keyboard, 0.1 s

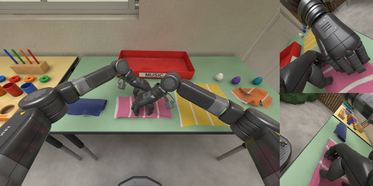R 17 495 313, -1 100 -6, -100 -1 0, 41, tips 15 19 124, 21 75 125, 4 75 125, -13 75 122, -27 78 109. L 16 495 411, 2 100 -5, -100 2 0, 41, tips 15 -19 124, 21 -75 125, 4 -75 125, -13 -75 121, -28 -77 109. Base. Head 0 40. Camera 512, 0 74 68, 100 0 0

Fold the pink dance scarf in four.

R> f1 L> f2
